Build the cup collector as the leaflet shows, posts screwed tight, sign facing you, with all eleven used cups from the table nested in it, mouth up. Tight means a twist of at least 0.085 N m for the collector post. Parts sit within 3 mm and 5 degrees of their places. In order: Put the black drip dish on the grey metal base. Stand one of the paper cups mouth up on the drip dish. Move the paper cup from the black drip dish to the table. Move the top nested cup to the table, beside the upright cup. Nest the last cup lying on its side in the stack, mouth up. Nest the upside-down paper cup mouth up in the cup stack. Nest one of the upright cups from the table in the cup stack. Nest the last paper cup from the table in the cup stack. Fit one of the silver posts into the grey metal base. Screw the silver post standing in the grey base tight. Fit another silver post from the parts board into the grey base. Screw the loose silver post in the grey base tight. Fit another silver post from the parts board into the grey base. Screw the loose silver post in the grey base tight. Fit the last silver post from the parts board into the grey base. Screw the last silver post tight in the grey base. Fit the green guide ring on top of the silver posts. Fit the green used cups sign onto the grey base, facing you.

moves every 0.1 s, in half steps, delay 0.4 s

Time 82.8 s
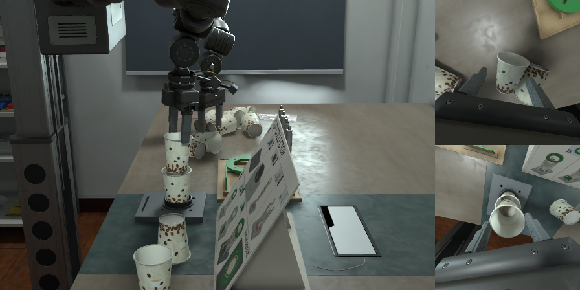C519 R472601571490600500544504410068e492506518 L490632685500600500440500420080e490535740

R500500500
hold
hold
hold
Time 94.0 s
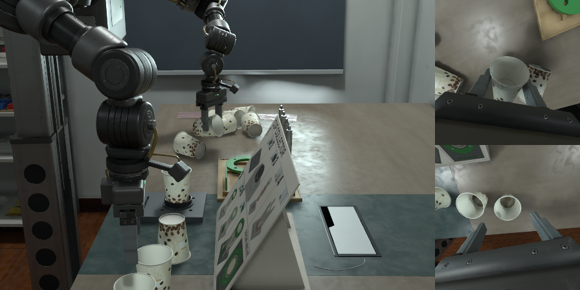C519 R460611451499600500510500401090e415509476 L491632686500600500439500420060e491534740

L485442403482512476500
L483444392479514475500
L484448391477514475500
L482456386475514472500e519502418
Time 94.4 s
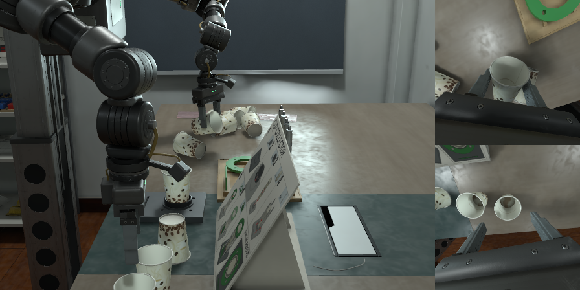C519 R460611451499600500510500401090e415509476 L490626678507600494437500422060e492533737

L480462386475514472500
L479470383475516474500
L477476381473516474500
L479484383473514474500
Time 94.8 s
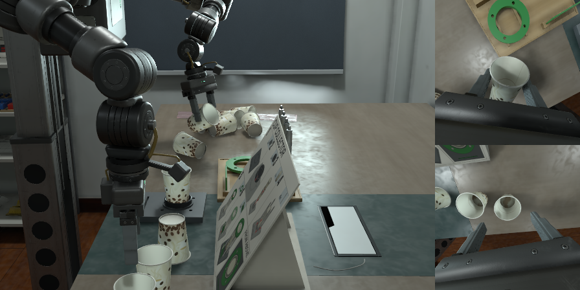C519 R460611451499600500510500401090e415509476 L487615657523595479430501428060e497532725

L478488387472514476500e468584485
L482492411475510481500e466578516
L488494436482508486500e469562530
L490494451486506489500e476544526
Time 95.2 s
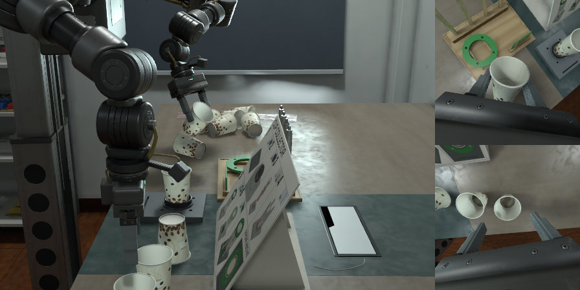C519 R460611451499600500510500401090e416509476 L483608633537584460423503436060e498536708

L490492449486506489500e492516500
L490494449486506489500e510486463
L494492442484508489500e518468430
L493494435482508486500e506486422
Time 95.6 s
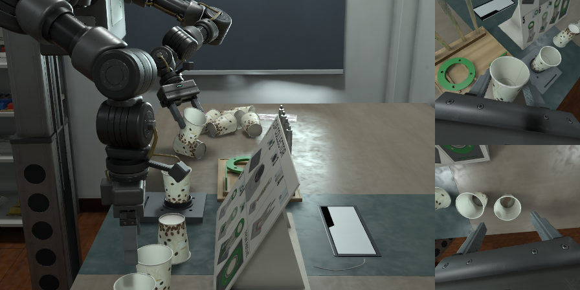C519 R460611451499600500510500401090e415509476 L479607614544571445419504441060e492551707

L492494431480508486500e486518428
L486492418475510483500e462554437
L482490400469512479500e439582447
L478490396469512479500e427592459
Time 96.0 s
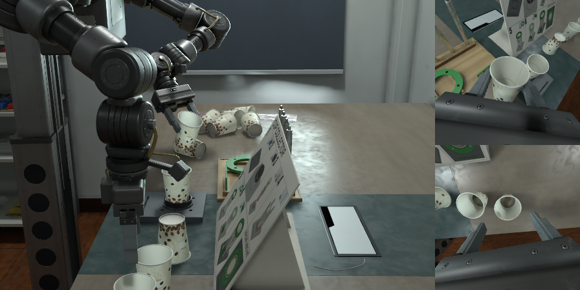C519 R460611451499600500510500401090e415509476 L477606602546561435417504445060e492551697

L479492404473510482500e429584469
L485492425478508487500e441564478
L490496451484506491500e458540485
L495498476e477520493
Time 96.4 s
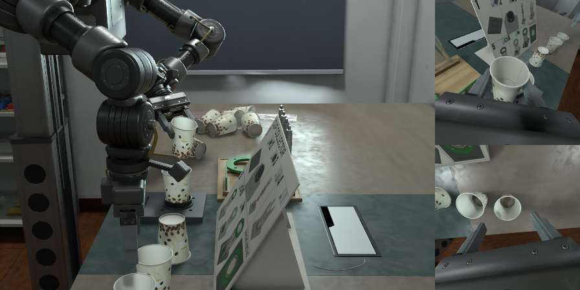C519 R460611451499600500510500401090e416509476 L473605584547543423413505450060e482564686

L498500491
hold
hold
L500506502e494508507
